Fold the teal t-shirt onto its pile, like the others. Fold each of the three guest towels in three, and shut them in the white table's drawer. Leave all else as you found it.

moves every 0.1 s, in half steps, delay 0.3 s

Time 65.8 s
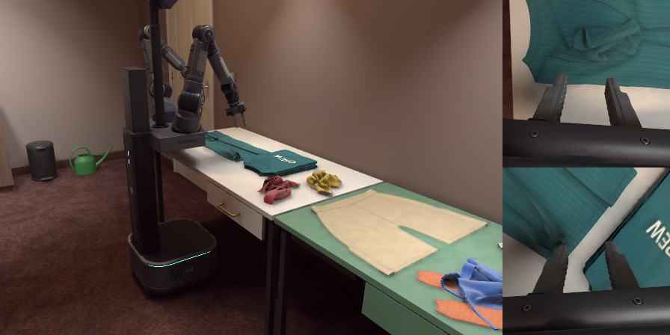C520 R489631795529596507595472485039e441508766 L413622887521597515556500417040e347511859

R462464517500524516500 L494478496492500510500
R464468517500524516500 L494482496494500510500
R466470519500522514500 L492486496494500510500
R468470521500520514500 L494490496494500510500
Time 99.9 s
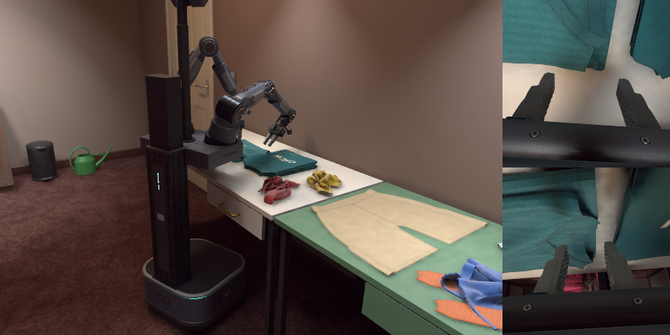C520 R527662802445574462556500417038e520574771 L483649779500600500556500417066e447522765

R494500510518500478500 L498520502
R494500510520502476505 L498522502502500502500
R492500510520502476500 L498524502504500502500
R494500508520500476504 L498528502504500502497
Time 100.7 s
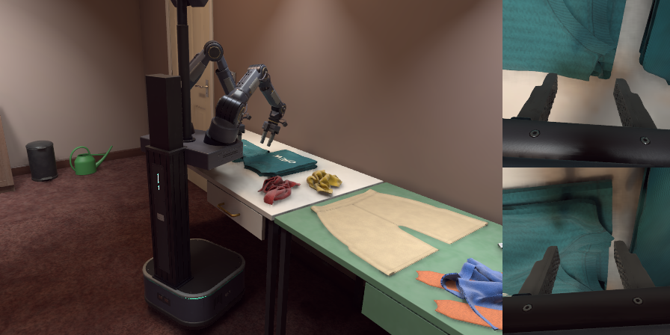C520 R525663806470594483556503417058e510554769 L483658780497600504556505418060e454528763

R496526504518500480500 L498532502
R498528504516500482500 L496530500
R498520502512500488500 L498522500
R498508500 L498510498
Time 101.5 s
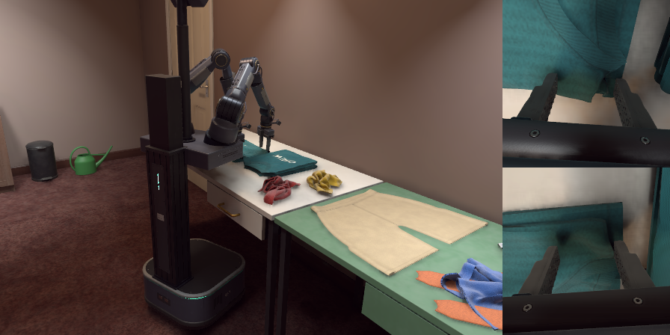C520 R525670808496600506556507418058e500546769 L482670781497600505556505418060e462537766

R500504498 L498504500
R500514498 L498512500
R500522500500502500500 L498520500
R500526500 L498524498500500502500
R500526500 L496522498
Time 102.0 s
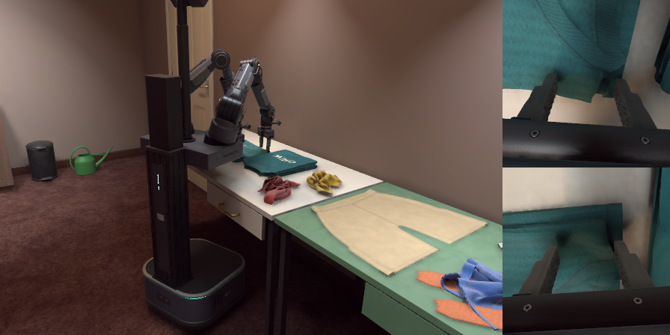C520 R525671808496600506556507418058e501548769 L482671781497600505556505418060e463538766

R500526498500500498500 L496522498
R500518500 L498516500
R498510500 L498510500
R498506498 L498506500
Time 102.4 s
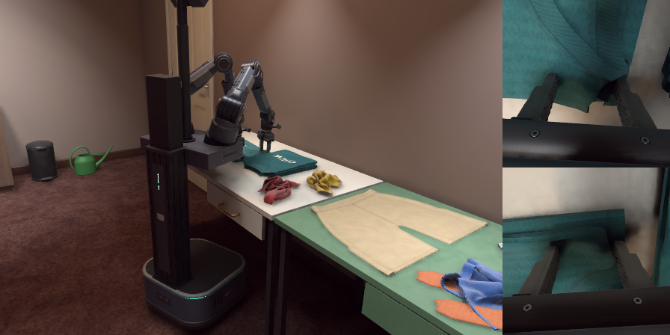C520 R525677808496600505556507417058e502552772 L482676781496600505556506418060e466542767

R498504498 L498504500
hold
hold
hold
hold
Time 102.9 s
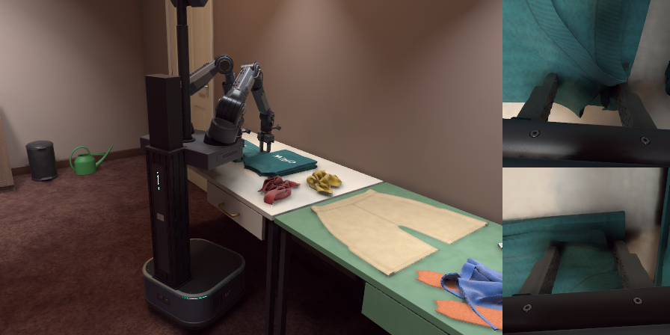C520 R525677809497600505556506417058e502553772 L482677781496600505556506418060e467543767

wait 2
R498502500500500500493 L498502500500500500492
L496502502
R496504502502500500490 L494504504500500500490
R494504504 L494504504
R494504504 L494502504500500500490
R494504502500500500490 L496502504500500500490
R494502504500500500490 L494504504500500500490
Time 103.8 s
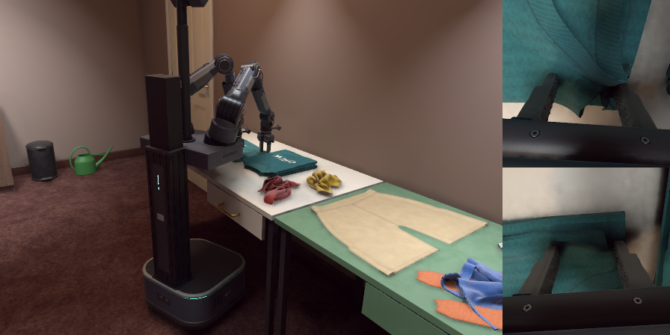C520 R525677809497600506556506417053e502553772 L481677781496600505556506418051e466543767

R496504502500500502492 L494504502500500500490
R494504502500500502490 L494502502500500500490
R496504502500502500492 L496504502500500500493
R494504502500500500490 L494504504500500500490
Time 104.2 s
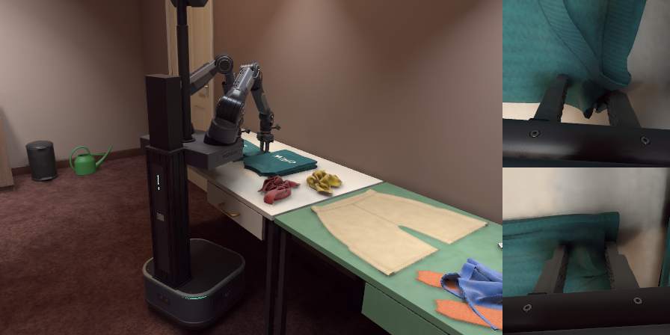C520 R524677810497600506556507417033e501553772 L481677782496600505556506418033e466543768

R494504502500500500500 L494504504
R494504504500500500490 L494504504500500500490
L492502504
R496504502498500500491 L492504504500500500492
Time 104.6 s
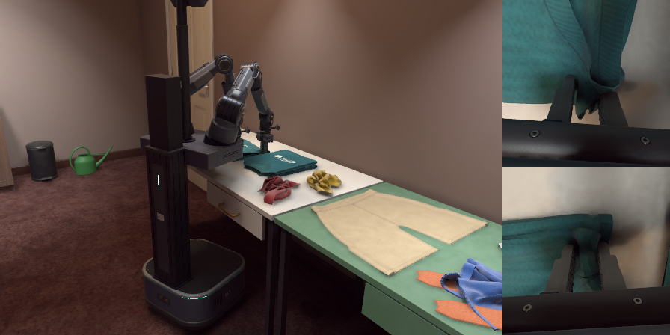C520 R524677811496600506556507417022e501553772 L480677783496600505556506418022e466543769

R494504502 L492504504
R494504502500500500493 L492504504498500502494
R494504502500500500493 L492504504498500502494
R496504502500500500494 L494504504500500500495
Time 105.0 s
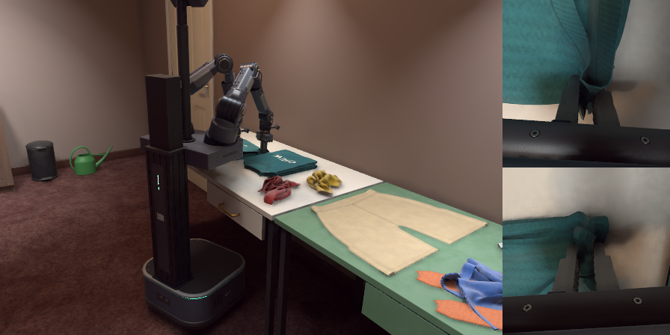C520 R523677812496600506556507417013e500553773 L480677784497600506556506418012e466543769

R496504500500500498494 L494504502500500500495
R498504500500500500494 L494504500500500502495
hold
hold
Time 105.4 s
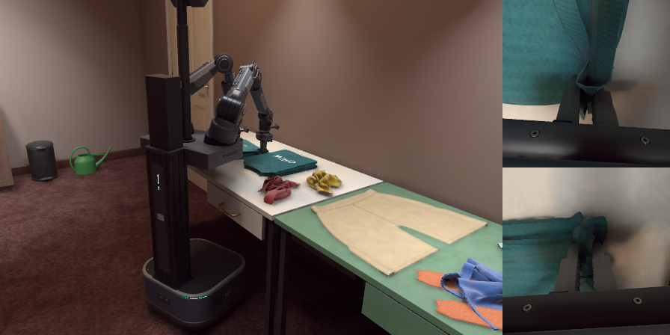C520 R523677813496600506556507417012e500553773 L480677785497600505556506418011e465542771

hold
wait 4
R496492500498500498500 L494492500498500500500
R496478500496500496500 L494480502498500498500
R496468502494500496500 L494470502496500498500
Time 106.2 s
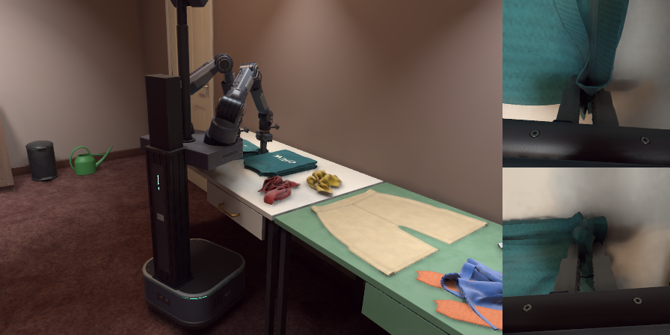C520 R523677813496600506556507417012e500554773 L480677785496600505556506418011e466543770

R496462502 L494466502496500498500
R494460504498500498500 L494462504
R496458504498500498500 L494458504
R494456508498500498500 L494458506498502498500
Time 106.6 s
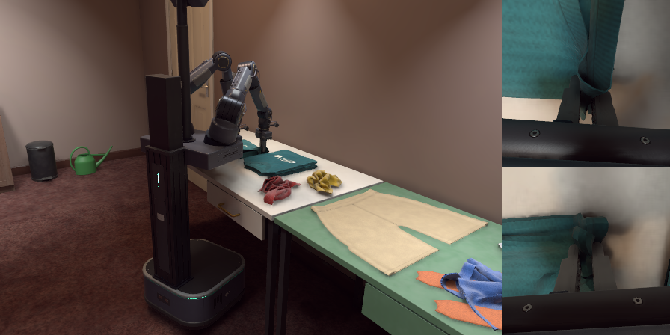C520 R522672813498600503556504417011e496550772 L479672785498600503556504417010e461537773

R494458510498500498500 L494458510
R492460512 L494460512
R494458512498500498500 L492460510
R492460512 L492462510498500500500
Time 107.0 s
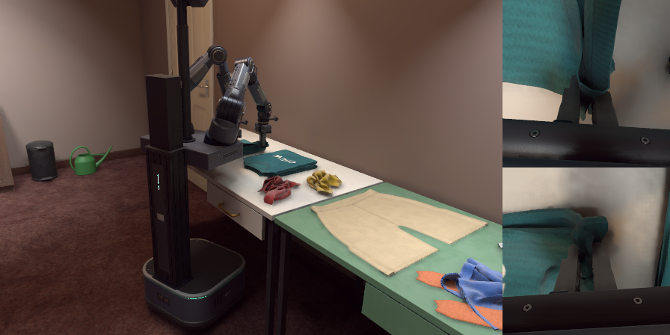C520 R521664814499600502556502417011e493546771 L478664786499600502556502417010e456532773

R492464512 L492464512
R494468512498500500500 L494468514498500498500
R494474510 L494474510
R496484506 L496484506
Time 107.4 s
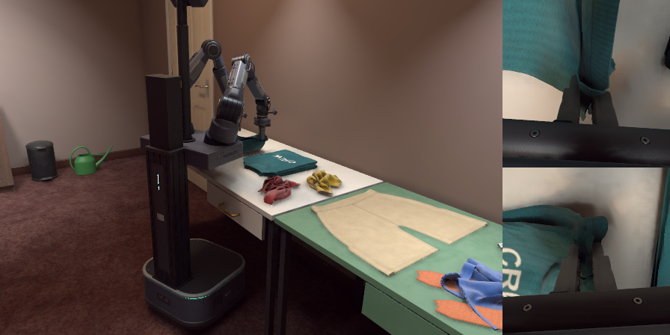C520 R520656817500600500556500417011e490543769 L477656789499600501556501417010e449525774

hold
hold
hold
hold
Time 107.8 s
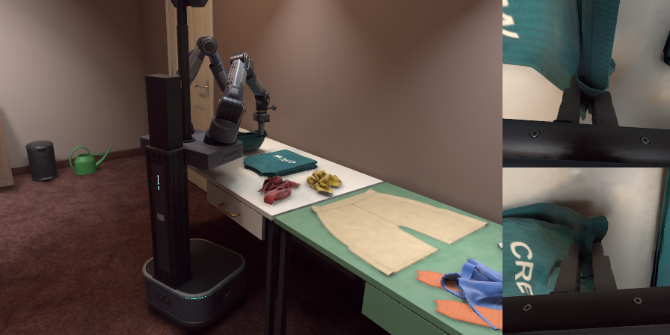C520 R519650820500600499556500417011e488541768 L476650792500600500556500417010e444522776

hold
R500500496 L500500496
hold
hold
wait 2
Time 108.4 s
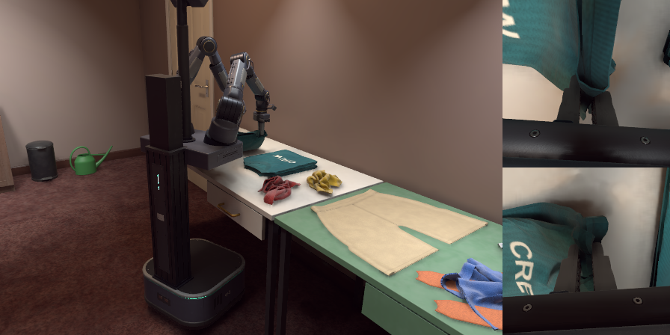C520 R519650820500600499556500417011e488541768 L476650792500600500556500417010e444522776

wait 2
R494486504 L496484504
R488472512500502498500 L492470510
R486464516 L490466512500502500500
R488462518500502500500 L488466512
R490462518 L490462514500502500500
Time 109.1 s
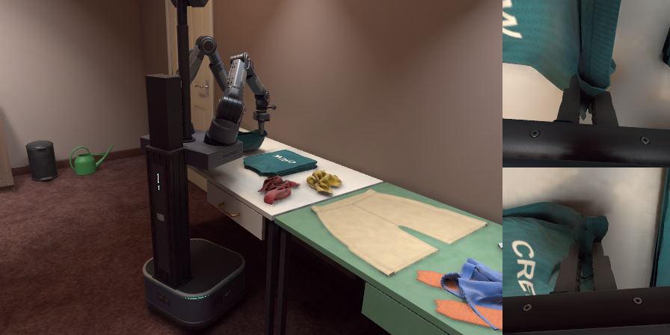C520 R518648821500600499556499417011e487540768 L475647793500600500556500417010e441520776

R490460518500502500500 L492462516
R490460516500504500500 L492460518500502500500
R492458516 L490458518
R494458514502502500500 L490458518500502500500
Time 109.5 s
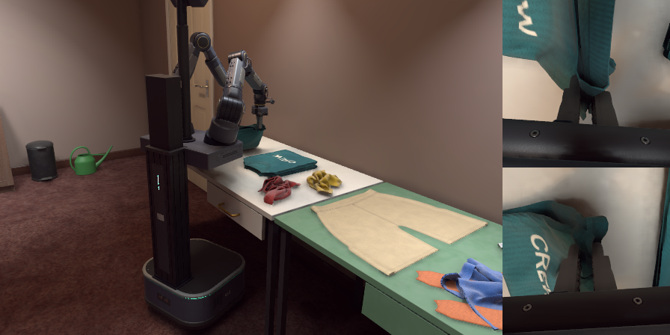C520 R516639825500600499555499416011e485538767 L474639796500600500555500416010e434516776

R494458512502502500500 L490458520
R496458510500504500500e490496498 L490458522502502500500
R500456508500504500500 L490458524502504500500
R502454506500508500500 L490456526500510500500
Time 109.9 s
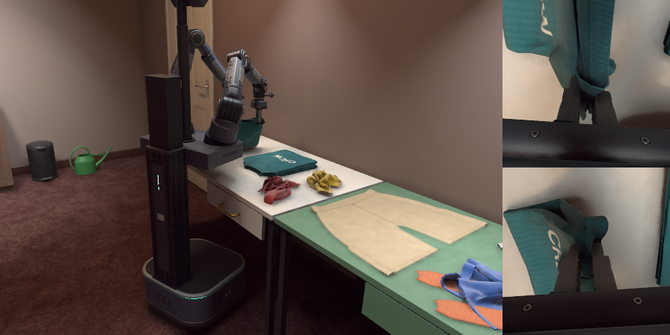C520 R515632828500600500553500415011e484537766 L472631800500600500553500415010e428513777

R506454504500514500500 L492456526500514500500
R508454504500516500500 L495454530500516500500
R510452504500518500500 L495452534500518502500
R510452504500518500500 L497452534500518502500
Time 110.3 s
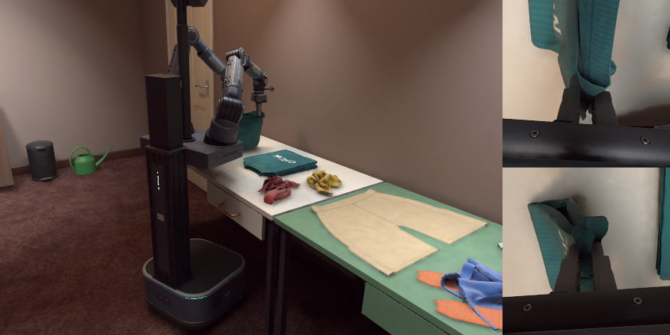C520 R515622830500600500549500413011e483535764 L470622806500600500549500413010e420511778

R512452504500518500500 L499454536500518500500
R514454504500520500500 L501454538500518500500
R512460506500520500500 L503460538502520500500
R512466506500520500500 L505466536502520500500
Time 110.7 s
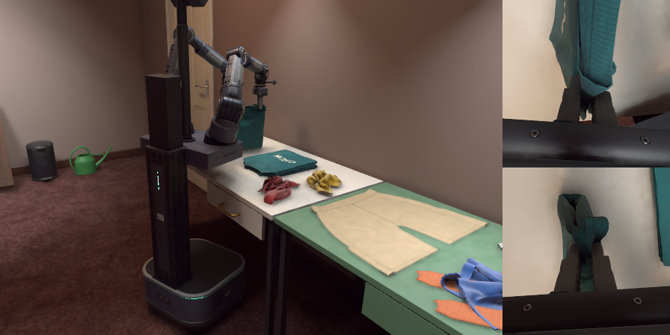C520 R518611832500600500535500407011e484534763 L469611815500600500535500406010e413510780

R512470502500520500500 L507470536500520500500
R514476500500522500500 L511476534500522500500
R514480498502524500500 L513480532500524500500
R516480494502526500500 L515482534502526500500e520510514
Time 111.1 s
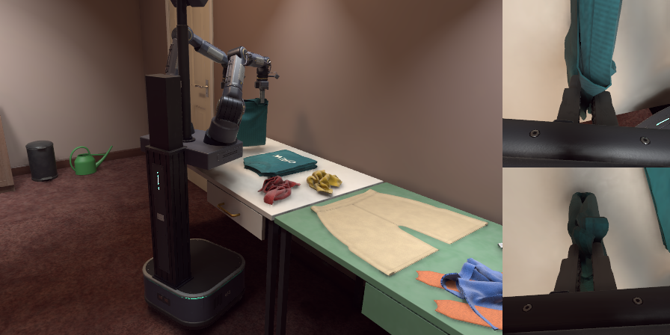C520 R520603833500600500521500402011e486535763 L470603824500600500521500402010e412510783

R518480490500526500500 L517482534502526500500e522512514
R520484488500524500500 L519482534500524500500e522514520
R520484488500524500500 L521484534500524500500e522514524
R520486486500524500500 L521488534500524500500e524516524
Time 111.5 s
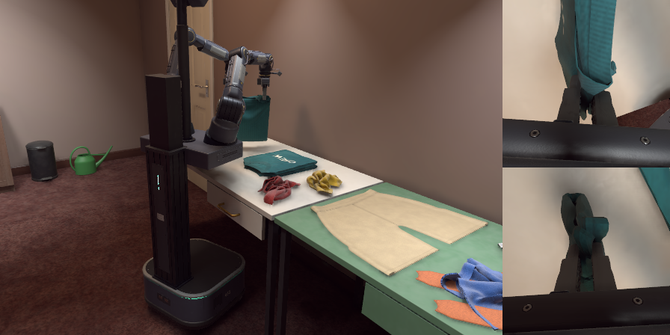C520 R524599833500600500504500400011e487534763 L473599831500600500505500400010e415512786

R520488486500524498500 L523490532500524498500
R518492486500524500500 L525490530502524498500
R516492488500524500500 L525492530502524500500
R516494488500524500500 L526494528500522500500
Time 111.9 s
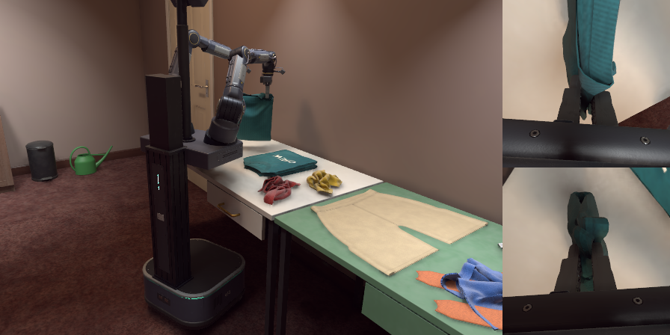C520 R529596830501600500484500401011e488534762 L479596839500600500484500401010e421516791

R516494490500522500500 L526496526500522500500
R514496490500520500500 L524496524502522500500
R512496490500520500500 L524496524502520500500
R510496492500520500500 L524496522500518500500
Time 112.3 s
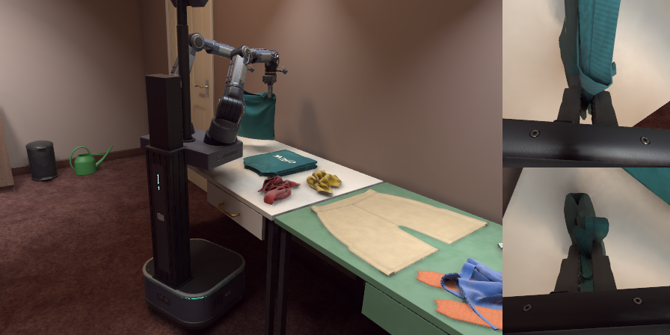C520 R532595828500600500467500405011e490534762 L485595846500600500468500405010e426520796

R510496492502520498500 L524498522500518500500
R510498492502518498500 L524498522500518498500
R508496492500516500500 L524496520500518498500
R508498492500516500500 L522496518500516500500
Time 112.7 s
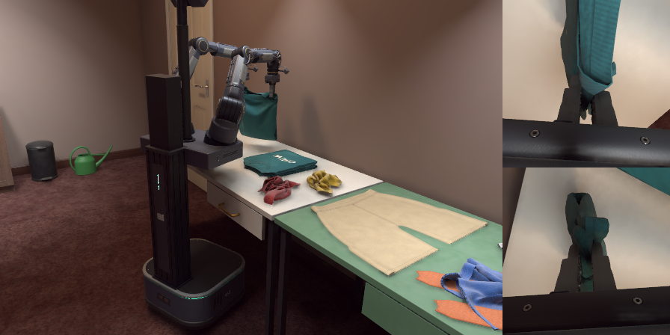C520 R535595827501600500453500412011e490533762 L490595851499600500454500411010e431525800

R508498492500516500500 L522498516502516500500
L512500508
L502498500
L498498498500500500500
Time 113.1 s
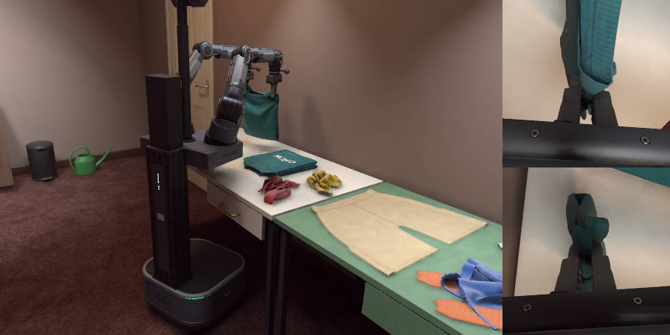C520 R537595826501600500443501418010e491533761 L496595856500600500443500418010e436531804

hold
hold
R500498498500502500500
hold
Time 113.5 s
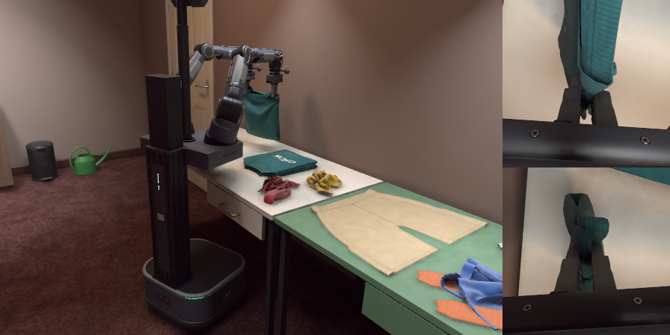C520 R537595825501600500442500418010e491533761 L496595856500600500443500418010e437531804

hold
hold
hold
hold
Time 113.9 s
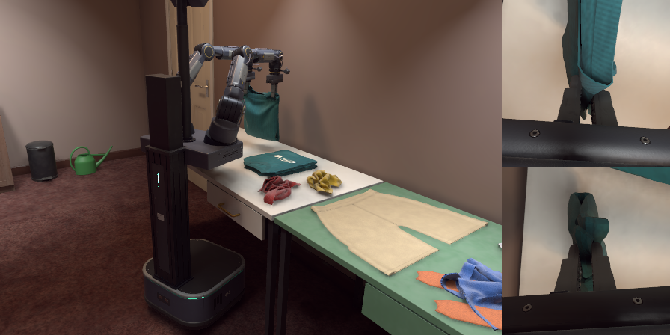C520 R537595826501600500442500419010e491533761 L496595856500600500443500418010e437532805

hold
hold
B501495493
B503486478
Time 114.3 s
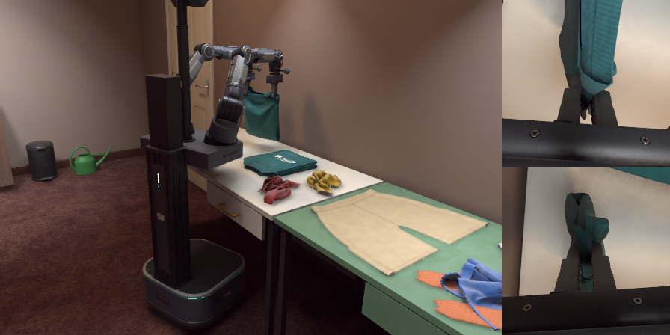C520 R537595826501600500442500419010e491533761 L496595856500600500443500418010e437532805

R504500494 B506475462
L508498492 B508466448
B509459439
B509457435
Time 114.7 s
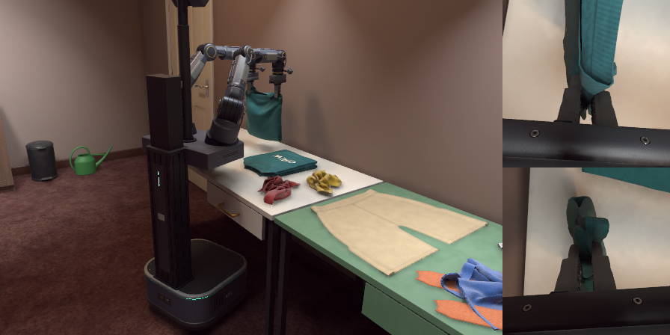C520 R549595817501600499437500422010e499533755 L510595850501600500438500422010e448532802

B508457435
B507462442
B506471454
B505480469
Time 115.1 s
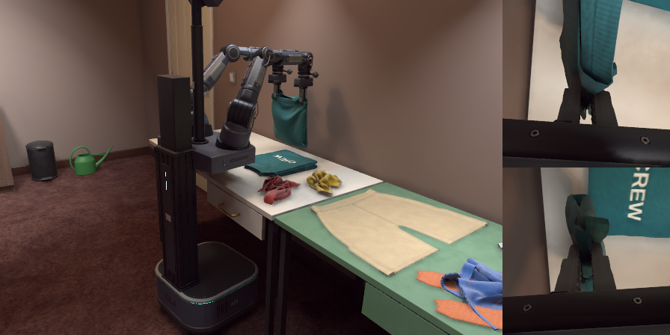C520 R583595783501600500423500436010e522533733 L552595823500600500424500435009e481531788

B502491487
hold
hold
hold
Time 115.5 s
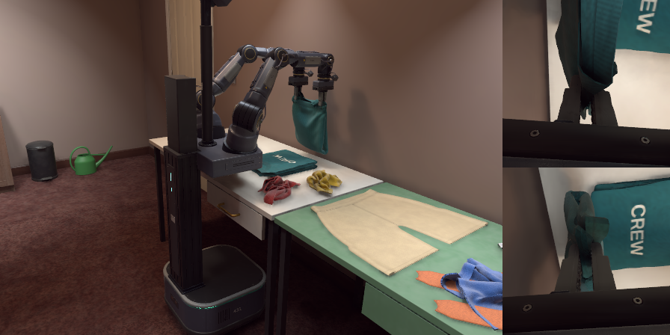C520 R598595763500600500417500444010e531533720 L570595806500600501418500443009e495531779

hold
hold
hold
hold
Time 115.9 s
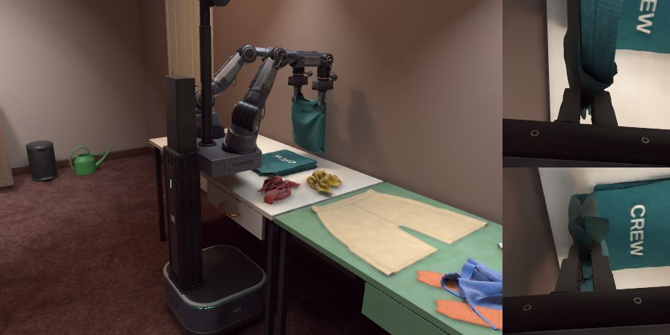C520 R597595764501600500417500444010e531533720 L570595807500600500418500443009e496532779

hold
hold
hold
hold
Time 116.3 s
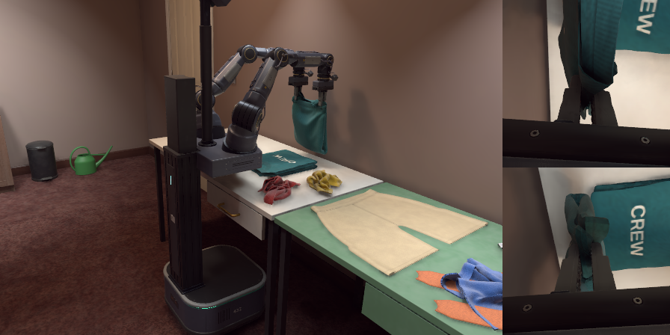C520 R597595764501600500417500444010e532533720 L570595807500600500418500443009e496532779

hold
hold
hold
hold
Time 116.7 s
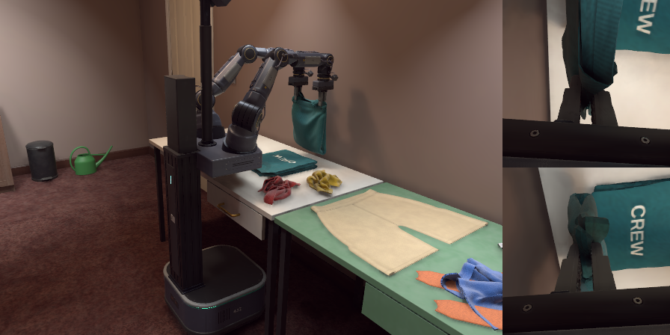C520 R597595764501600500417500444010e532533720 L570595807500600500418500443009e496532779

hold
hold
R492506494 L492506494
R486512488 L484512488
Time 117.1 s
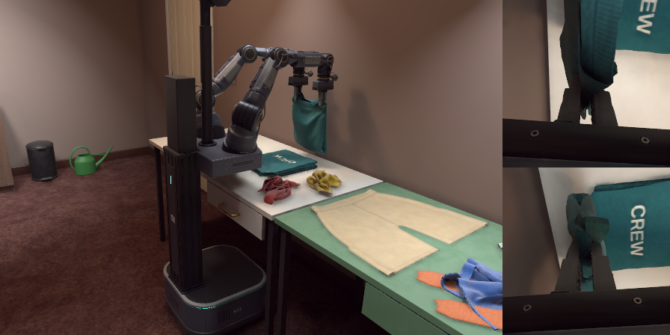C520 R597595764501600500417500444010e532533720 L570595807500600500418500443009e496532779

R482514486 L480514486
R480516484 L480516484500502500500
R480520484 L480520484
R480522484 L480522484
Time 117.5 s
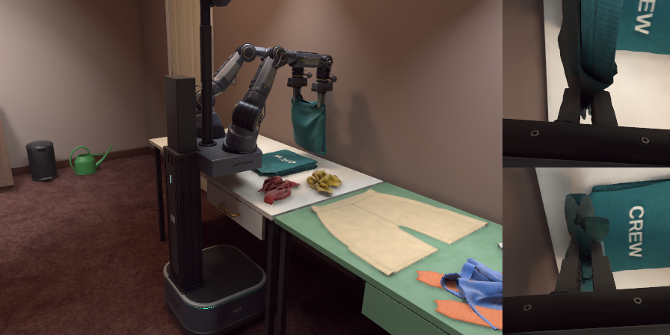C520 R595597762501600500417500444010e529531719 L567597805500600500418500443009e493529778

R480524484 L478524484
R480526484 L478526486
R478530484500500502500 L478530486
R478532484 L480532484
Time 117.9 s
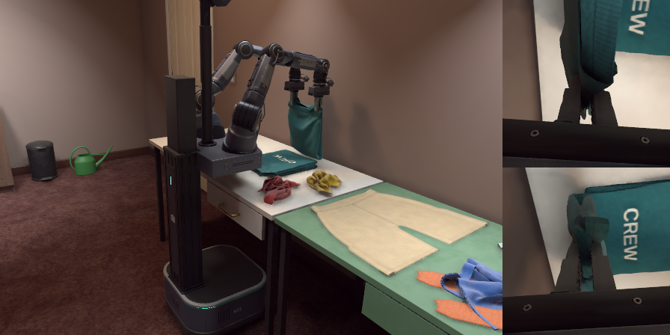C520 R591602759501600500417500444010e526529718 L563602802500600500417500444009e491527778

R480536484 L480534484
R480536486 L478536484
R478538484 L476538484
R476538482 L476538482
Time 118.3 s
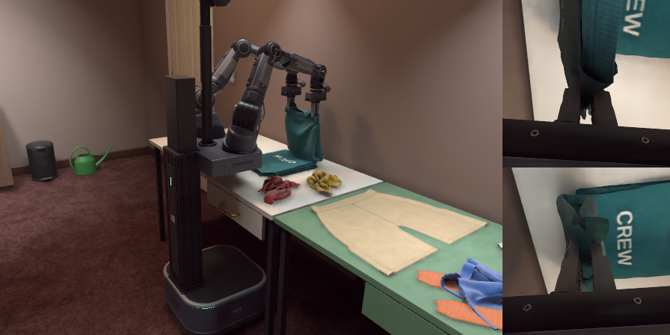C520 R587609756500600500417500444010e523527717 L559609799500600500417500444009e488525777

R476538482 L476538482
R474538480 L474538480
R472536481 L472536481
R470534479 L470534479
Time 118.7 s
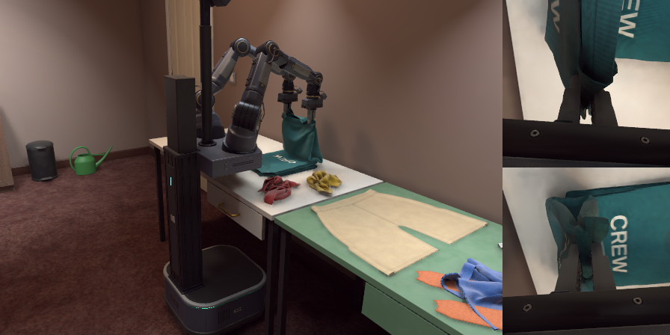C520 R582619753500600500417500444010e520526717 L554619796500600500417500444009e487523777

R470534479 L470534479
R468534477 L468536477
R468534477e486500504 L468534477
R468534477 L468534477
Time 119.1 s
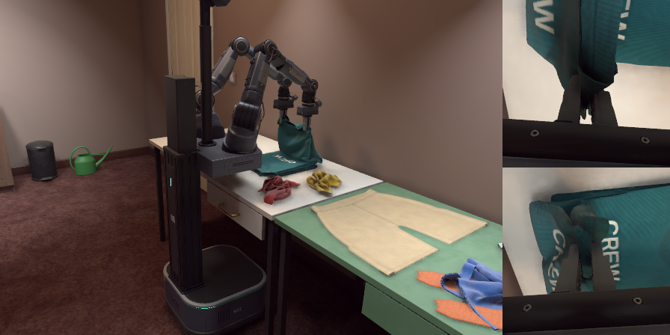C520 R575627748500600500417500444010e518525717 L547627791500600500417500444009e485522777

R468534477 L466534477
R466536477 L466534477
R468534477 L468534477
R468534477 L468534477e510502490
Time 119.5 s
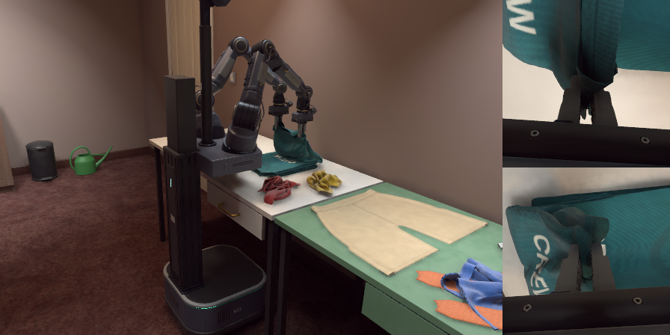C520 R569634744500600500417500443010e516525717 L541634787500600500417500444009e485522776

R468534477 L468534477
R470532479 L470532479
R470532479 L470532479
R470532477 L470532479
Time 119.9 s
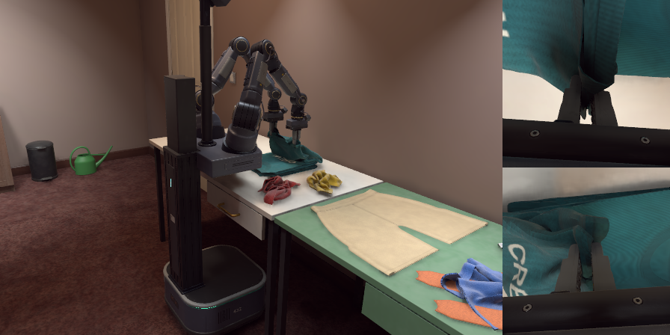C520 R561643739500600500417500444010e515525718 L533643782500600500417500444009e486522774

R470530479 L470528479
R470530479 L470528479
R472528479 L472528481
R472526481 L472528481
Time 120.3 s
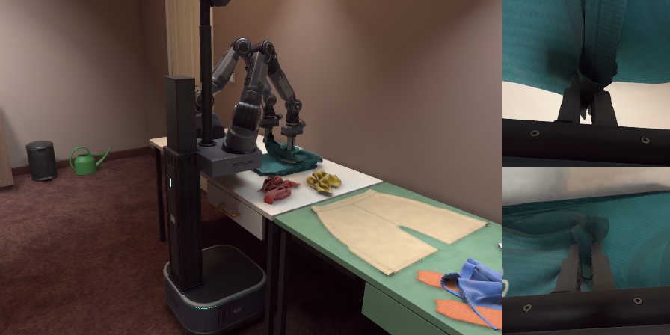C520 R555650735500600500417500444010e516526718 L527650778500600500417500444009e489523773

R472524483 L472526481
R474522480 L474522480
R476522480 L476520482
R478520484 L476520482
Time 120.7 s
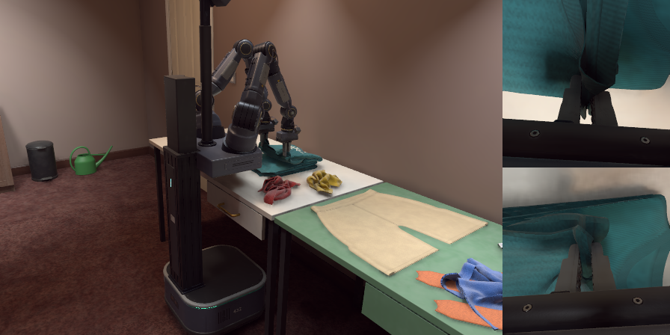C520 R549657731500600500417500444010e518527719 L521657774500600500417500444009e492525771

R478518484 L476518484
R478518484 L478516484
R480516486 L482514486
R484512486 L484512488
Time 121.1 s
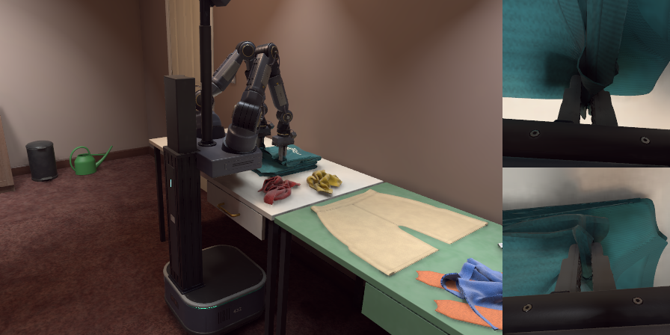C520 R544661727500600500417500444010e521528720 L516661770500600500417500444009e495527769

R490506490 L488508492
hold
hold
hold
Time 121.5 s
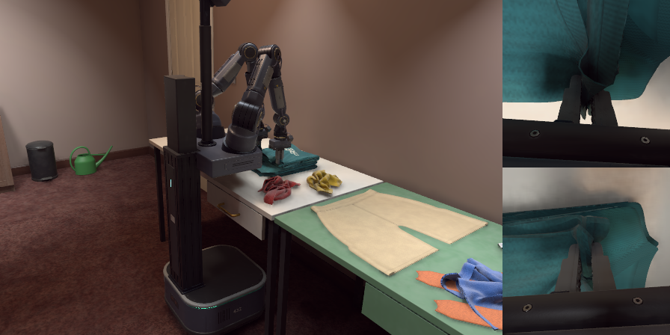C520 R541664725500600500417500444010e523529720 L513664768500600500417500444009e497528767

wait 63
R494502498 L494502498
R488506498 L490504496
R486508496 L486506494
R486508494 L484508494
R486508494 L484508494
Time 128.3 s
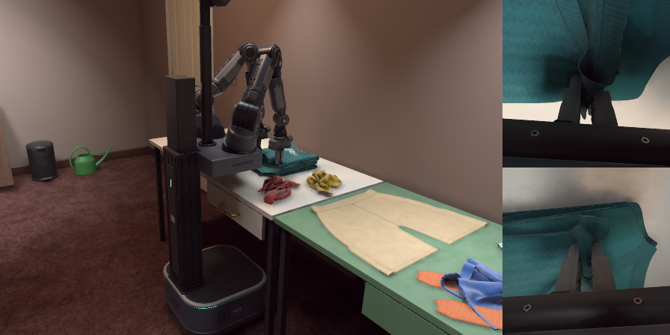C520 R540664725500600500417500444010e523529720 L512664768500600500417500444009e498529767

R486510496 L486508496
R484510496500498502500 L484508496
R486510494 L486510494498498500500
R486512494 L484512494
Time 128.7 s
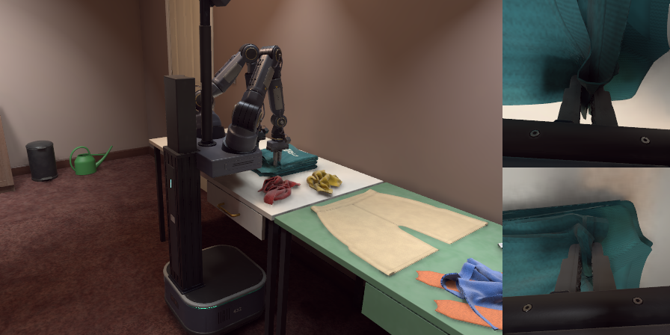C520 R538666724500600500417500444010e525530720 L510666767500600500417500444009e499530766

R488512494500498502500 L484512494
R488512494 L484512494
L486512494500500506500
hold
